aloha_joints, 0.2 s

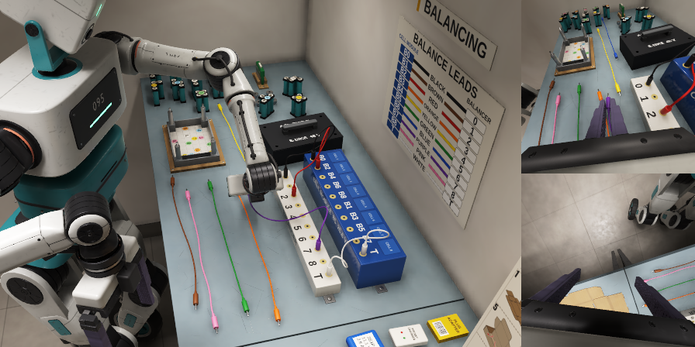R joints 119 83 -103 116 -83 98 -146, 380 -400 193, 9 0 -100, 0 100 0, 128. L joints 93 0 -120 65 103 -109 -4, 434 161 58, -30 64 -71, 91 42 0, 11. Torso joints 356. Base. Camera 730 -879 982, -19 75 -63, 97 25 0
[1.619, 0.006, -2.087, 1.139, 1.794, -1.909, -0.071, 0.08, 2.070, 1.448, -1.797, 2.028, -1.449, 1.710, -2.556, 1.00, 0.356, 0.000, 0.000, 0.000]

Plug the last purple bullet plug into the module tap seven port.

[1.628, 0.015, -2.068, 1.123, 1.801, -1.900, -0.070, 0.01, 2.070, 1.448, -1.797, 2.029, -1.449, 1.710, -2.555, 1.00, 0.356, 0.000, 0.000, 0.000]
